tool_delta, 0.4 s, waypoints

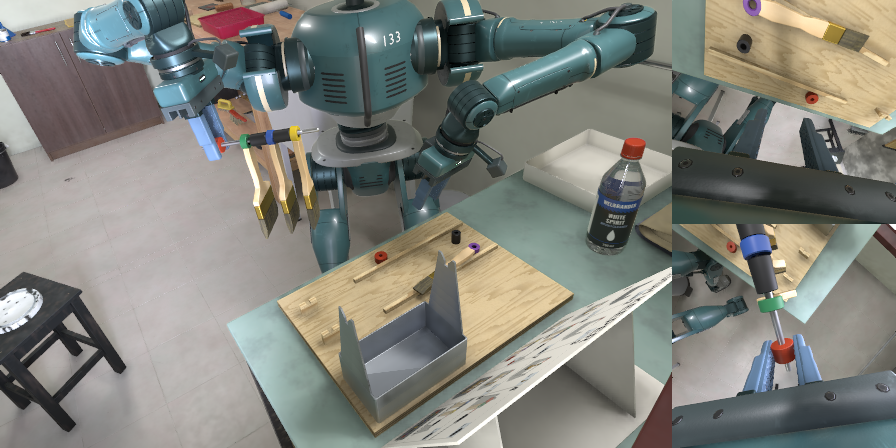R -228 318 644, 13 99 -5, -17 -2 -98, 23. L 111 515 730, -32 93 17, -71 -12 -69, 40. Base. Camera 1433, -8 61 79, 99 13 0

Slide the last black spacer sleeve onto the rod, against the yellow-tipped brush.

R500500499500501500477 L552428562517539519501 B500500500
